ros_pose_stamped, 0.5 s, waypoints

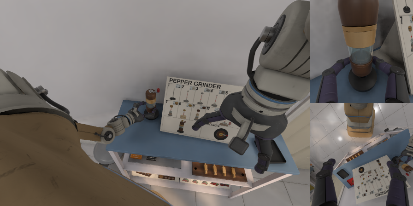R 283 30 406, 0 0 -100, 0 100 0, 126, tips 0 -74 146, 0 74 147. L 451 417 76, 97 -1 -26, -1 -100 -1, 47, tips 0 32 145, 0 -32 146. Base. Head 41 49. Camera 74 55 713, 49 43 -76, 66 -75 0
right_pose: {position: {x: 0.2828, y: 0.0298, z: 0.4060}, orientation: {x: 0.000, y: -1.000, z: 0.001, w: 0.001}}
right_gripper: {position: 0.1261}
right_thumb: {thumb_x: 0.0000, thumb_y: -0.0744, thumb_z: 0.1461}
right_index: {index_x: 0.0000, index_y: 0.0736, index_z: 0.1467}
left_pose: {position: {x: 0.4507, y: 0.4172, z: 0.0761}, orientation: {x: 0.792, y: -0.006, z: 0.610, w: 0.000}}
left_gripper: {position: 0.0473}
left_thumb: {thumb_x: 0.0000, thumb_y: 0.0323, thumb_z: 0.1454}
left_index: {index_x: 0.0000, index_y: -0.0317, index_z: 0.1461}
base: {forward: 0.0000, left: 0.0000, turn_left: 0.000}
head: {pan: 0.718, tilt: 0.856}

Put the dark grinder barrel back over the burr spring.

right_pose: {position: {x: 0.2826, y: 0.0298, z: 0.4059}, orientation: {x: 0.000, y: -1.000, z: 0.001, w: 0.001}}
left_pose: {position: {x: 0.4506, y: 0.4172, z: 0.0676}, orientation: {x: 0.793, y: -0.005, z: 0.610, w: 0.000}}
left_gripper: {position: 0.0329}
left_thumb: {thumb_x: 0.0000, thumb_y: 0.0022, thumb_z: 0.1343}
left_index: {index_x: 0.0000, index_y: 0.0116, index_z: 0.1268}
base: {forward: -0.0001, left: 0.0001, turn_left: 0.000}
